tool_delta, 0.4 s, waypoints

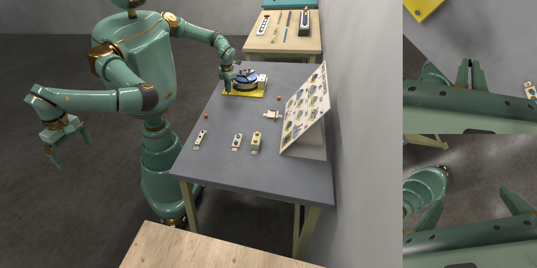R -476 530 602, 0 100 0, -44 0 -90, 110. L 79 692 1220, 0 100 0, 45 0 -89, 8. Base. Camera 805, -6 63 77, 100 10 0

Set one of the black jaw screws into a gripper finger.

R500500500 L634449479500500446492 B500500500
